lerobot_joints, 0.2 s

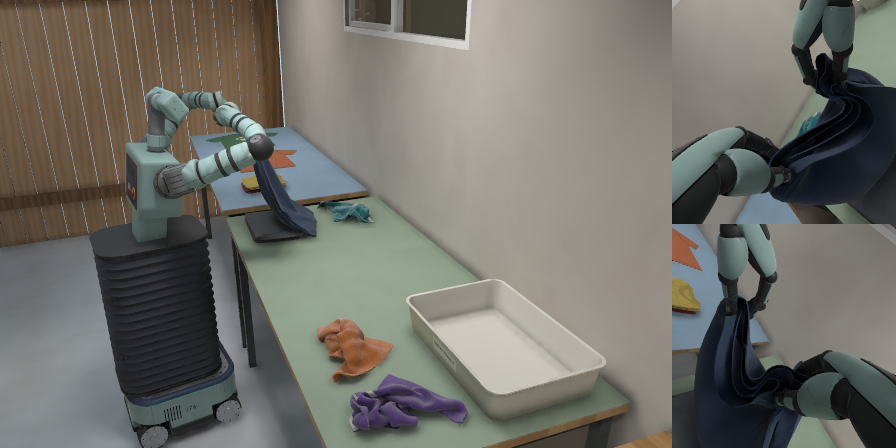R joints 109 54 -54 123 114 -115 118, 433 -36 360, 11 6 -99, 97 23 12, 0, tips 15 52 100, 18 65 105, 3 62 105. L joints 121 72 -73 122 113 -85 81, 449 93 365, 11 1 -99, -89 44 -9, 0, tips 13 -52 100, 18 -65 105, 4 -65 105. Torso joints 214. Base. Camera -311 -2133 939, 43 82 -38, 88 -48 -3
{"right_j1.pos": 109.1, "right_j2.pos": 54.1, "right_j3.pos": -54.2, "right_j4.pos": 122.6, "right_j5.pos": 114.2, "right_j6.pos": -114.9, "right_j7.pos": 117.6, "right_grip.pos": 0, "right_thumb_x.pos": 14.9, "right_thumb_y.pos": 51.7, "right_thumb_z.pos": 100.3, "right_index_x.pos": 18.3, "right_index_y.pos": 64.6, "right_index_z.pos": 105.4, "right_middle_x.pos": 2.9, "right_middle_y.pos": 62.2, "right_middle_z.pos": 105.4, "left_j1.pos": 121.2, "left_j2.pos": 72.1, "left_j3.pos": -73.0, "left_j4.pos": 122.4, "left_j5.pos": 113.4, "left_j6.pos": -85.4, "left_j7.pos": 81.0, "left_grip.pos": 0, "left_thumb_x.pos": 13.3, "left_thumb_y.pos": -52.4, "left_thumb_z.pos": 99.8, "left_index_x.pos": 17.8, "left_index_y.pos": -64.6, "left_index_z.pos": 105.4, "left_middle_x.pos": 3.5, "left_middle_y.pos": -64.6, "left_middle_z.pos": 105.4, "t1.pos": 213.9, "forward.pos": 0.0, "left.pos": 0.0, "turn_left.pos": 0.0}

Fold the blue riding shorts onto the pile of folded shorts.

{"right_j1.pos": 111.6, "right_j2.pos": 53.1, "right_j3.pos": -55.4, "right_j4.pos": 122.0, "right_j5.pos": 117.4, "right_j6.pos": -115.3, "right_j7.pos": 119.4, "right_grip.pos": 0, "right_thumb_x.pos": 16.6, "right_thumb_y.pos": 69.6, "right_thumb_z.pos": 88.8, "right_index_x.pos": 17.4, "right_index_y.pos": 45.6, "right_index_z.pos": 101.0, "right_middle_x.pos": 3.4, "right_middle_y.pos": 51.6, "right_middle_z.pos": 101.6, "left_j1.pos": 121.4, "left_j2.pos": 74.0, "left_j3.pos": -72.7, "left_j4.pos": 123.5, "left_j5.pos": 116.4, "left_j6.pos": -85.6, "left_j7.pos": 80.8, "left_grip.pos": 0, "left_thumb_x.pos": 16.7, "left_thumb_y.pos": -69.5, "left_thumb_z.pos": 88.4, "left_index_x.pos": 17.1, "left_index_y.pos": -44.3, "left_index_z.pos": 100.4, "left_middle_x.pos": 3.6, "left_middle_y.pos": -55.0, "left_middle_z.pos": 102.4, "t1.pos": 214.0, "forward.pos": 0.0, "left.pos": 0.0, "turn_left.pos": 0.0}
